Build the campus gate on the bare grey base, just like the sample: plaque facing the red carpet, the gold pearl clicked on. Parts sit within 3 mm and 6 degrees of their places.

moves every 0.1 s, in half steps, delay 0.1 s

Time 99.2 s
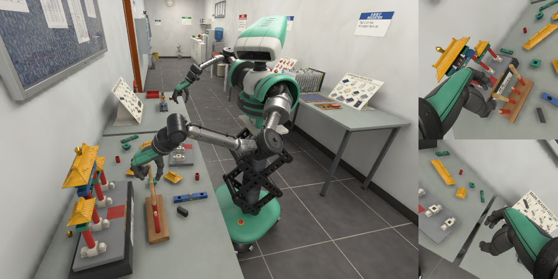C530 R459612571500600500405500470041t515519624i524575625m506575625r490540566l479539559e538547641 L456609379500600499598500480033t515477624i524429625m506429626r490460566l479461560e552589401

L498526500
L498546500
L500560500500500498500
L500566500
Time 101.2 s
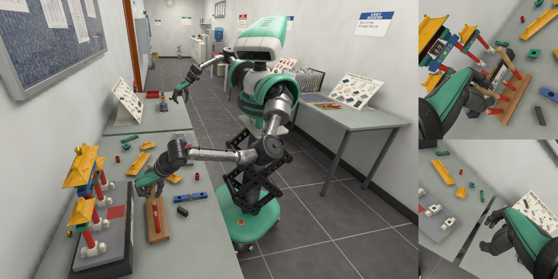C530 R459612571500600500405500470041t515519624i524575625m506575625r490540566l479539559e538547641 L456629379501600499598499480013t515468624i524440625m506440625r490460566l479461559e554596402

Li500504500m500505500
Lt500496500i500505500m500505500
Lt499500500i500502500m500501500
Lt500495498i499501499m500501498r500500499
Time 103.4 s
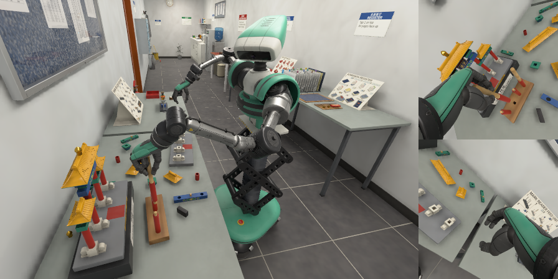C530 R459612571500600500405500470041t515519624i524575625m506575625r490540566l479539559e538547641 L456601381501600499598499480006t516465624i524443625m507444625r490459557l478459551e550586401

L505466581500498500500e513504495
L504488599500498500500
L505506611502496500500
L505514615
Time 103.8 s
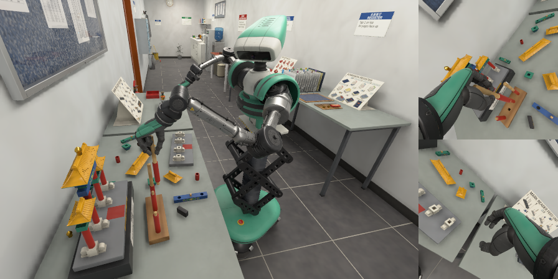C530 R459612571500600500405500470041t515519624i524575625m506575625r490540566l479539559e538547641 L457593393500600499598499481006t516465624i524443625m507444625r490457556l478458551e551587400

L505516615502498500500
L505516615500498500500
L504516617502496498500
L504516617
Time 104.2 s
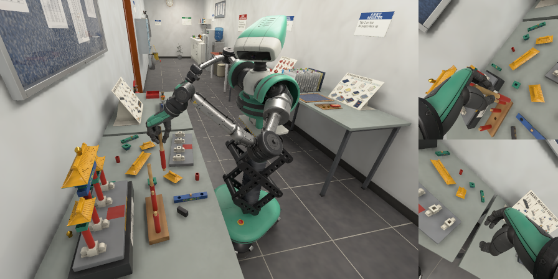C530 R459612571500600500405500470041t515519624i524575625m506575625r490540566l479539559e538547641 L458596417500600500599500483006t516465624i524443625m507444625r490457556l478458551e552592402

L505516615502498500500
L505516615500498500500
L505516615500496500500
L505514615
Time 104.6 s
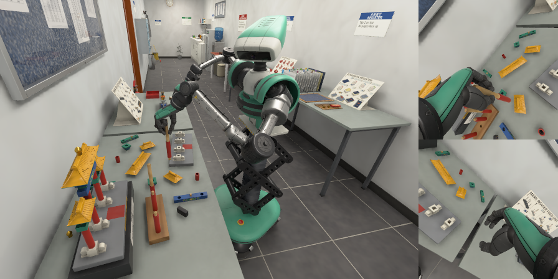C530 R459612571500600500405500470041t515519624i524575625m506575625r490540566l479539559e538547641 L459600443500600501599500486006t516465624i524443625m507444625r490457556l478458551e547596406

L506514616502498500500
L506514618502498500500
L504516617500496500500
L505518615
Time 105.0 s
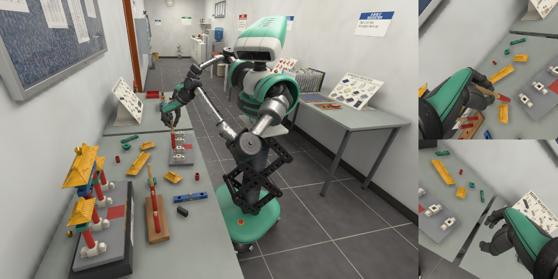C530 R459612571500600500405500470041t515519624i524575625m506575625r490540566l479539559e538547641 L461602467500600501599500488006t516465624i524443625m507444625r490457556l478458551e538600414

L505520609500498500500
L504524599502498500500
L505534581
L503540559500498500500e487512529
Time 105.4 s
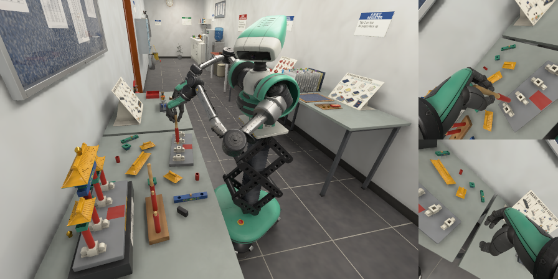C530 R459612571500600500405500470041t515519624i524575625m506575625r490540566l479539559e538547641 L462606487500600501599500490006t516465624i524443625m507444625r490457556l478458551e528602426

L502540532
L500532514
L502518504
hold
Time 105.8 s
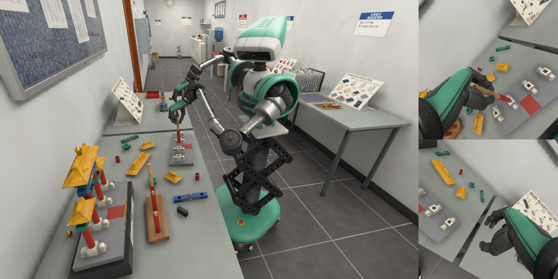C530 R459612571500600500405500470041t515519624i524575625m506575625r490540566l479539559e538547641 L463614498500600501600500491006t516465624i524443625m507444625r490457556l478458551e527605430

hold
hold
L500500498500500502500
L498504498498500504500
L498508498496498504500
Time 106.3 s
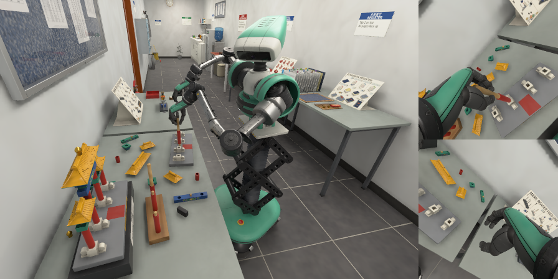C530 R459612571500600500405500470041t515519624i524575625m506575625r490540566l479539559e538547641 L463615498499600501600501491006t516465624i524443625m507444625r490457556l478458551e528606430

L498508500
hold
hold
hold
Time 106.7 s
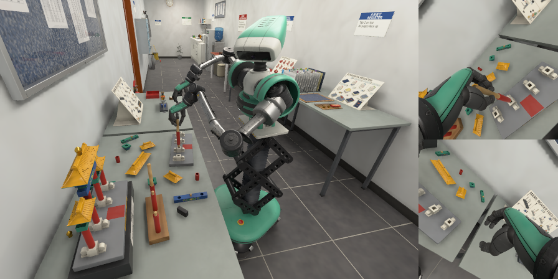C530 R459612571500600500405500470041t515519624i524575625m506575625r490540566l479539559e538547641 L462616498498600499600502492006t516465624i524443625m507444625r490457556l478458551e528606430

hold
L502500500498502500500
L502504500
L500508500
L500510500i499504499m499506497
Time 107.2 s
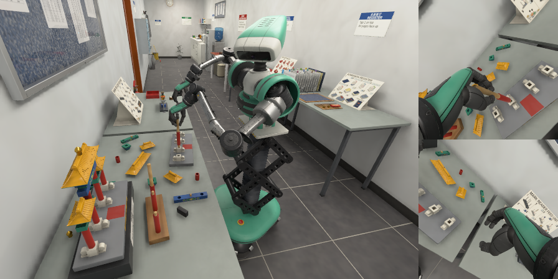C530 R459612571500600500405500470041t515519624i524575625m506575625r490540566l479539559e538547641 L463617498498600498600502491006t516465624i524443625m507444625r490457556l478458551e528606430

L500512500
L500512500
L500512500
L500512500
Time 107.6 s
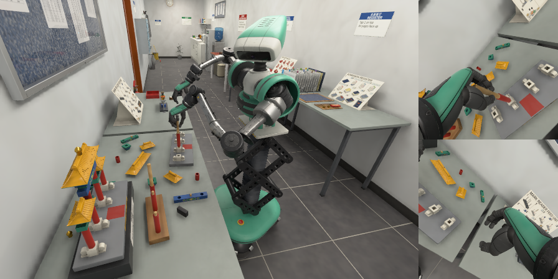C530 R459612571500600500405500470041t515519624i524575625m506575625r490540566l479539559e538547641 L462620498498600498600502491006t516464624i524443626m506444625r490457556l478458551e529607430

L500512500
L500508498
hold
hold
